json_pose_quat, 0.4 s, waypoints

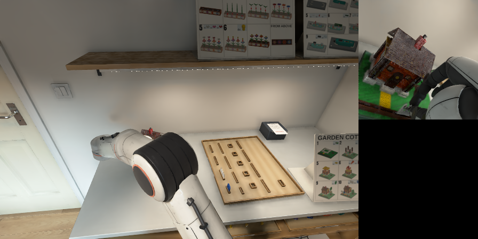R 668 253 61, 13 -26 -96, 70 -66 27, 0, tips 24 71 172, 31 88 176, 8 52 102, -13 47 96, -28 49 86. Base. Camera 31 150 704, 84 -7 -54, -9 -100 0
{"arm": {"position": [0.668, 0.253, 0.061], "rotation": [0.146, 0.911, 0.386, 0.009], "gripper": 0.000, "thumb": [0.024, 0.071, 0.172], "index": [0.031, 0.088, 0.176], "middle": [0.008, 0.052, 0.102], "ring": [-0.013, 0.047, 0.096], "little": [-0.028, 0.049, 0.086]}, "base": [0.000, 0.000, 0.000]}

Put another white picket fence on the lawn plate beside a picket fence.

{"arm": {"position": [0.669, 0.252, 0.058], "thumb": [0.027, 0.082, 0.167], "index": [0.030, 0.079, 0.173], "middle": [0.008, 0.051, 0.102], "ring": [-0.013, 0.047, 0.095], "little": [-0.027, 0.049, 0.086]}, "base": [0.000, -0.001, 0.000]}
